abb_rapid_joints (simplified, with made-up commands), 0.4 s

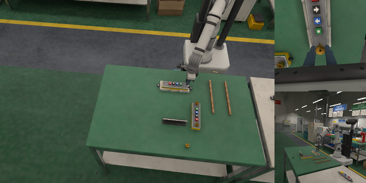R joints 22 6 128 0 46 -112, 403 -141 80, 0 0 -100, -100 0 0, 23. Torso joints 371. Base. Camera 1262 -396 1206, -55 -6 -83, -11 99 0
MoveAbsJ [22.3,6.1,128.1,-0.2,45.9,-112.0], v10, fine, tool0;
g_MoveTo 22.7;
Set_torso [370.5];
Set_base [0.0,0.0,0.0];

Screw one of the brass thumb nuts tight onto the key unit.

MoveAbsJ [22.1,7.8,129.1,-0.2,43.1,-111.8], v50, fine, tool0;
g_MoveTo 0.8;
Set_base [0.2,0.0,0.0];
